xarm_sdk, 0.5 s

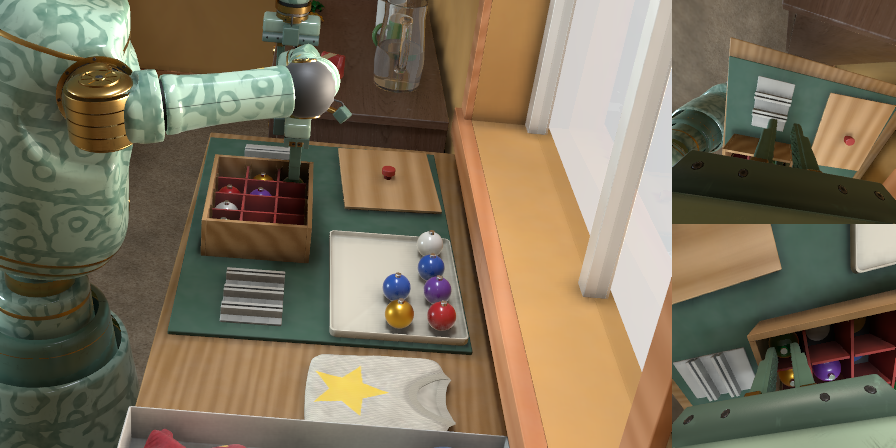R 482 50 841, 0 0 -100, -28 -96 0, 20. L 511 239 958, 0 0 -100, 96 -28 0, 20. Base. Camera -31 -1631 1768, 29 81 -51, 95 -29 9
right.set_servo_cartesian([482.1, 49.5, 841.2, 179.8, -0.2, -16.4])
right.set_gripper_position(151)
left.set_servo_cartesian([510.6, 238.8, 957.9, -179.9, 0.2, 73.6])
left.set_gripper_position(158)
base.move(0.0, 0.0, 0.0)

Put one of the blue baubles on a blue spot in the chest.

right.set_servo_cartesian([494.3, 3.4, 879.8, 179.8, 0.2, -16.4])
right.set_gripper_position(182)
left.set_servo_cartesian([510.5, 238.7, 958.1, -179.9, 0.2, 73.6])
base.move(0.0, 0.1, 0.0)
